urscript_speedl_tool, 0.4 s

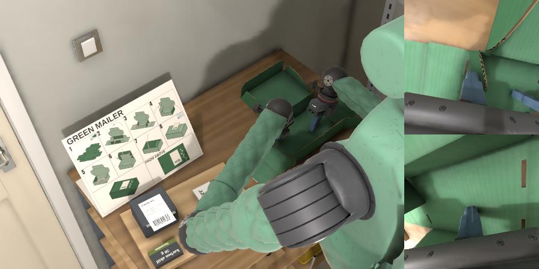R 304 1500 1315, -32 91 -26, 72 41 56, 0. L 165 1469 1253, 2 95 30, 78 -20 59, 0. Base. Camera 1515, -5 75 66, 100 7 0

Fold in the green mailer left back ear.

speedl(in_tool([0.000, 0.000, 0.000, 0.00, 0.00, 0.00]), a=5) # right
rq_move(255) # right
speedl(in_tool([0.043, 0.067, 0.048, 0.06, 0.11, 0.00]), a=5) # left
rq_move(254) # left
set_base([0.000, 0.000, 0.000])
